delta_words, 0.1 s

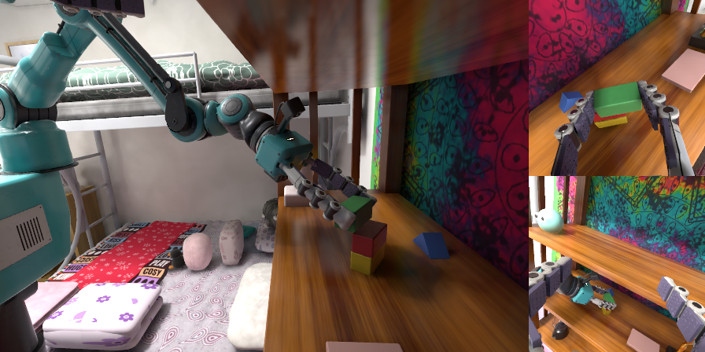R -113 -132 283, 94 7 35, 35 -4 -94, 116. L 115 137 336, 63 50 -59, -68 0 -73, 59. Camera 1376, -1 25 97, 100 6 0

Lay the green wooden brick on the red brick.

R right 0 tipaway 0 L right 21 down 4 away 6 close 13
